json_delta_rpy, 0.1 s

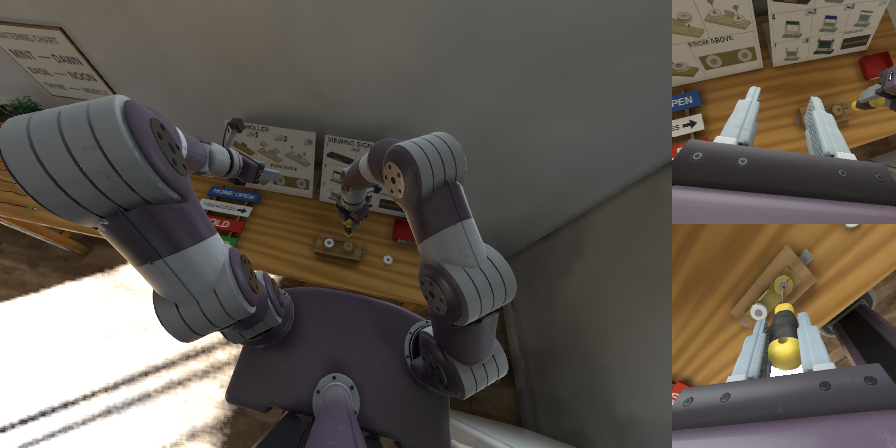R 407 46 222, 0 -1 -100, -58 -81 1, 31. L 418 298 408, 61 -27 -74, -41 -91 0, 50. Base. Camera 8 15 877, 51 10 -86, 20 -98 0

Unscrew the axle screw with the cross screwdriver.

{"right": {"position": {"x": 0.3, "y": 0.0, "z": 0.1}, "rotation": {"roll": 0.0, "pitch": 0.0, "yaw": 11.9}, "grip": 0.23}}
